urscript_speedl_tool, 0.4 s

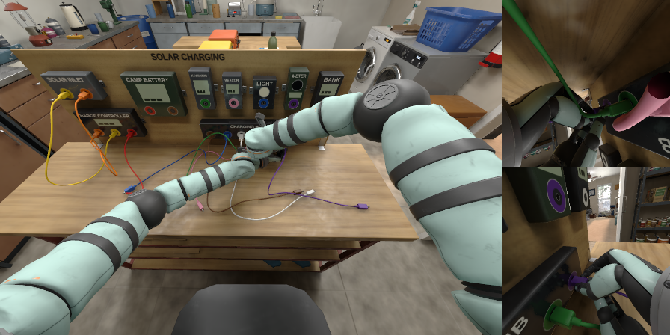R 125 414 504, 3 62 78, 100 -1 -3, 3, tips 13 28 104, 13 51 105, 6 38 53. L 125 418 488, 57 -43 70, -62 -79 2, 0, tips 10 -35 104, 14 -46 106, 6 -38 53. Base. Head 0 42. Camera 505, 0 76 65, 100 0 0

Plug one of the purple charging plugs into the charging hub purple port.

speedl(in_tool([0.008, -0.001, -0.027, 0.00, 0.00, 0.00]), a=5) # right
rq_move(232) # right
set_thumb([-0.002, -0.039, 0.010]) # right
set_index([-0.006, 0.040, 0.012]) # right
set_middle([0.000, 0.000, 0.000]) # right
speedl(in_tool([0.004, 0.003, -0.032, 0.00, 0.00, 0.00]), a=5) # left
rq_move(217) # left
set_thumb([-0.002, 0.066, 0.014]) # left
set_index([-0.010, -0.072, 0.014]) # left
set_middle([0.000, 0.002, 0.016]) # left
set_base([0.002, 0.000, 0.002])
set_head([0.00, 0.00])
